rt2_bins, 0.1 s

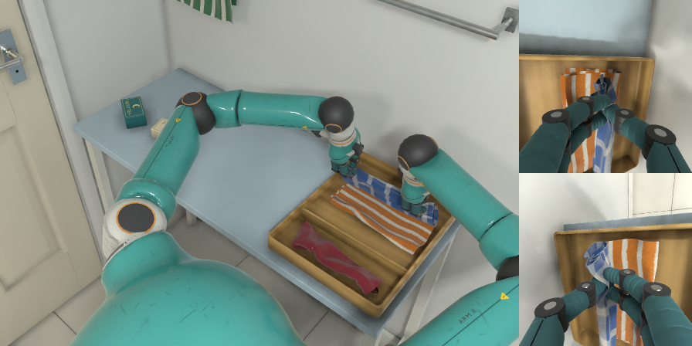R 640 -66 117, 42 0 -91, -91 0 -42, 0, tips 0 -8 147, 12 5 148, -12 5 148. L 640 118 119, 43 0 -90, 90 0 43, 0, tips 0 7 147, 12 -3 147, -12 -5 148. Base. Camera -214 -327 966, 56 48 -68, 66 -75 1

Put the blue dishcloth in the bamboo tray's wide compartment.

0 128 128 128 128 129 128 255 128 128 128 128 128 128 128 128 128 128 128 128 128 128 128 255 128 128 128 128 128 128 128 128 128 128 128 128
